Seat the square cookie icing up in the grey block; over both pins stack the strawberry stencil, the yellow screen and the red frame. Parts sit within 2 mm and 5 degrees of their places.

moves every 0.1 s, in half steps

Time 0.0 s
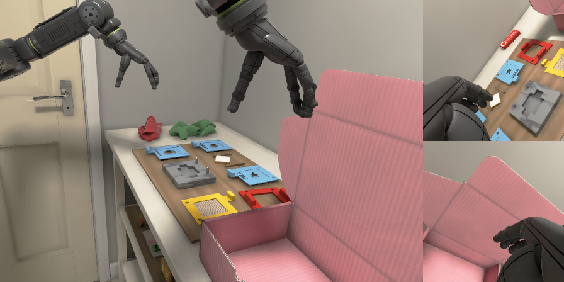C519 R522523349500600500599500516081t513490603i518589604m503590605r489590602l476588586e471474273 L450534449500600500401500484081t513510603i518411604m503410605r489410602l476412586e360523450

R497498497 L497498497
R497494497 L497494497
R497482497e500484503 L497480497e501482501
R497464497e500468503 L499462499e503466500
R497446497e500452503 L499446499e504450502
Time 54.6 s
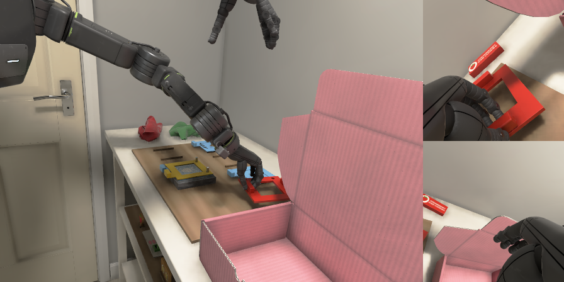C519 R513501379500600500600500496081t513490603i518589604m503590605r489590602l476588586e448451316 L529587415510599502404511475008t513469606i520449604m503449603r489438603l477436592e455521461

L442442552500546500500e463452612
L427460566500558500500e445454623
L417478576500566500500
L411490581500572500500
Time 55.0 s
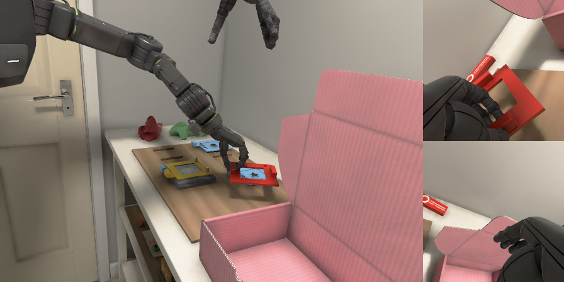C519 R513501379500600500600500496081t513490603i518589604m503590605r489590602l476588586e448451316 L518580426511599499401511509008t513469606i520449604m503449603r489438603l477436592e447513482

L410496583499574502500
L411498581499574502500
L414498576499572502500
L416500570499568502500e458416544
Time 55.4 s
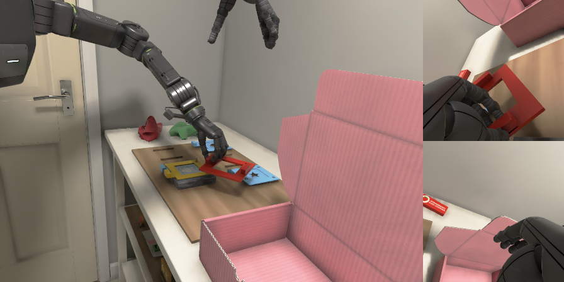C519 R513501380500600500600500496081t513490603i518589604m503590605r489590602l476588586e448451316 L502581440508600495414509550008t513469606i520449604m503449603r489438603l477436592e433504498

Re503504502 L429498557497558500500e486406519
L449496552498542499500e488436513
L464496546500532497500e473482517
L466496537501528498500e452524525
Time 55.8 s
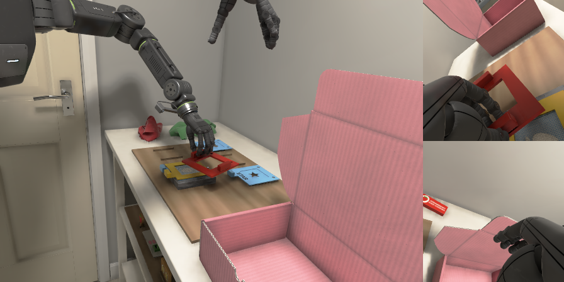C519 R513501379500600500600500496081t513490603i518589604m503590605r489590602l476588586e448452315 L494581449507600493430510571008t513469606i520449603m503448603r489438603l477436592e428493502

L461496533498530499500e445534527
L453496540500536500500e445532524
L450496545498542499500
L454498538498540499500
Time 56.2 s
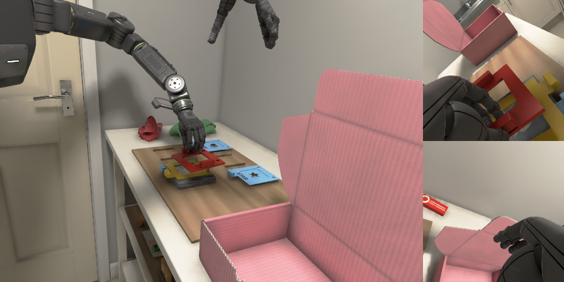C519 R513501380500600500600500496081t513490603i518589604m503590605r489590602l476588586e448452315 L486581456505600491447510584008t513469606i520449603m503448603r489438603l477436592e418498507

L464504528498530499500
L479510515500518500500
L491514506
L496512502
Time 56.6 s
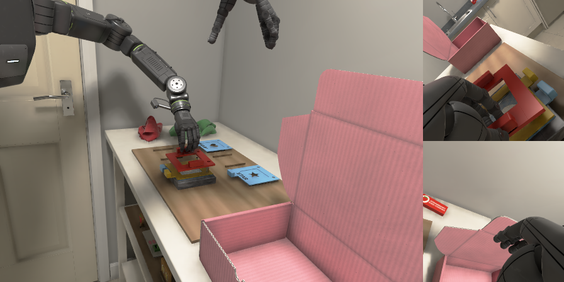C519 R513501379500600500600500496081t513490603i518589604m503590605r489590602l476588586e448452315 L483583459504599491456510589008t513469606i520449603m503448603r489438603l477436592e416500507

hold
hold
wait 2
L498496496
L498496496499498502500
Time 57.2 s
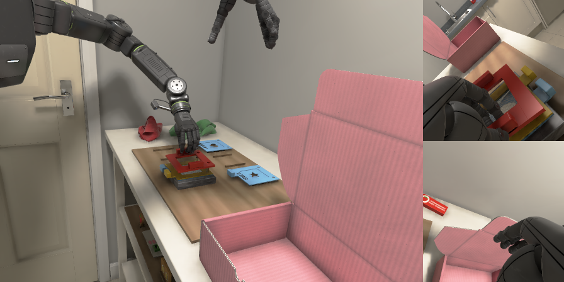C519 R513501379500600500600500496081t513490603i518589604m503590605r489590602l476588586e448452315 L483584459504600491456510589008t513469606i520449603m503448603r489438603l477436592e416500507

L498498496498496506500
L497500498497494508500
L497504498497494510500
L497506498498494506500
